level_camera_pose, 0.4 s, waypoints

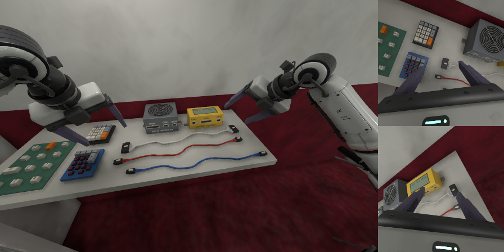R 202 270 449, -31 77 56, 81 52 -26, 100. L -275 264 318, -7 91 42, 80 -20 56, 110. Base. Head -6 37. Camera 385, 0 60 80, 100 0 0
R550567362469577556581552474100 L431566330493591542580480556110 B500500500 E500500

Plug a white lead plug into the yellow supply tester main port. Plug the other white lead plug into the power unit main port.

R551570367484586549575543450085 L432570333479592533560486579100
